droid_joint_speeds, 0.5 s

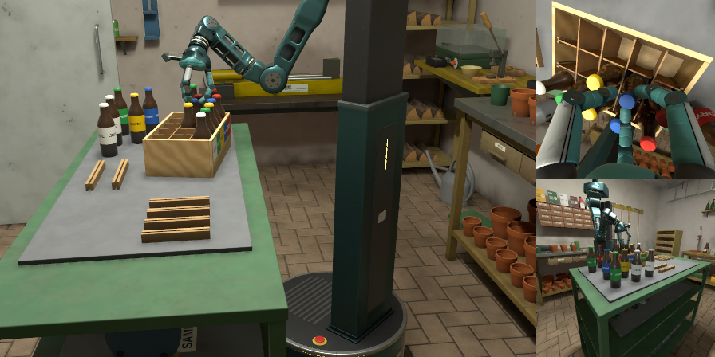R joints -38 21 113 58 -104 134, 312 349 1048, -13 28 -95, 41 -86 -31, 31, tips 0 -22 151, 21 12 152, -21 12 151. Torso joints 761. Base. Camera -983 1428 1422, 63 -69 -36, -74 -67 -1

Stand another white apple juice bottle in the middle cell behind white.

[-0.05, 0.31, -0.12, -0.17, 0.07, 0.29, 0.77, 0.000, -0.007, 0.002, 0.002, 0.001, 0.000, -0.002, 0.003, 0.002, 0.000, 0.000, 0.000, 0.000]
